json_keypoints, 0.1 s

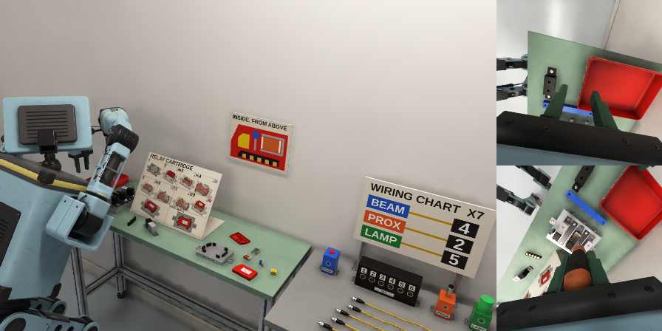R 479 55 238, 0 1 -100, 63 77 1, 29. L 462 261 132, 0 0 -100, 100 1 0, 40. Base. Camera -690 -1332 979, 80 44 -40, 51 -86 6
{"right": {"points": [478.7, 53.7, 357.9, 463.8, 35.7, 237.7, 494.8, 73.5, 238.2]}, "left": {"points": [462.4, 261.2, 252.2, 491.9, 261.0, 132.1, 432.0, 260.5, 132.3]}, "base": [0.0, 0.0, 0.000]}

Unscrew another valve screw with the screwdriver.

{"right": {"points": [478.9, 60.5, 356.9, 470.6, 56.9, 236.9, 488.9, 65.1, 237.0]}, "left": {"points": [462.3, 261.1, 252.2, 491.7, 260.9, 132.1, 431.8, 260.4, 132.3]}, "base": [0.0, 0.1, 0.000]}
